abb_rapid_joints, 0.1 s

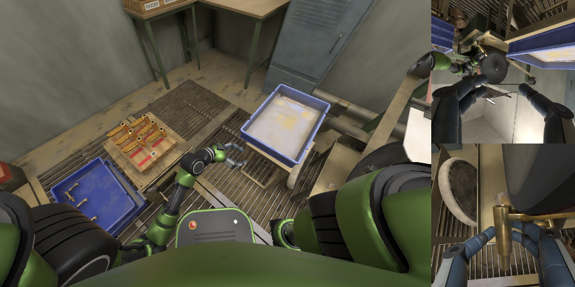R joints 94 0 101 53 -107 42, 196 -651 506, 41 -43 -80, -72 -69 0, 20, tips 0 -19 144, 12 19 146, -12 18 146. L joints -31 -11 126 27 -46 -127, 391 -146 691, -5 -94 -35, 100 -5 -3, 51, tips 0 35 146, 12 -34 146, -12 -34 147. Torso joints 292. Base. Head -4 58. Camera 100 -7 1284, 53 -4 -85, -7 -100 0
T_ROB_R: MoveAbsJ [94.1,0.4,100.6,53.1,-106.6,41.7], vmax, fine, tool0;
T_ROB_R: g_MoveTo 19.9;
T_ROB_R: Set_thumb [0.0,-18.6,144.2];
T_ROB_R: Set_index [11.5,18.9,146.5];
T_ROB_R: Set_middle [-11.5,18.0,146.0];
T_ROB_L: MoveAbsJ [-31.3,-10.5,125.9,27.0,-46.1,-127.2], vmax, fine, tool0;
T_ROB_L: g_MoveTo 51.3;
T_ROB_L: Set_thumb [0.0,34.7,145.7];
T_ROB_L: Set_index [11.5,-33.7,146.4];
T_ROB_L: Set_middle [-11.5,-33.7,147.2];
Set_torso [292.2];
Set_base [0.0,0.0,0.0];
Set_head [-4.0,58.0];

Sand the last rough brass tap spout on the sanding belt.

T_ROB_R: MoveAbsJ [94.0,0.3,101.1,52.9,-106.6,41.5], vmax, fine, tool0;
T_ROB_R: g_MoveTo 5.3;
T_ROB_R: Set_thumb [0.0,9.5,130.2];
T_ROB_R: Set_index [11.5,-8.3,133.4];
T_ROB_R: Set_middle [-11.5,-6.5,134.4];
T_ROB_L: MoveAbsJ [-31.3,-10.5,125.9,27.1,-46.1,-127.3], vmax, fine, tool0;
T_ROB_L: g_MoveTo 51.4;
T_ROB_L: Set_thumb [0.0,34.6,145.6];
T_ROB_L: Set_index [11.5,-34.0,146.4];
T_ROB_L: Set_middle [-11.5,-33.8,147.1];
Set_base [0.1,-0.1,0.0];
Set_head [-4.1,58.0];
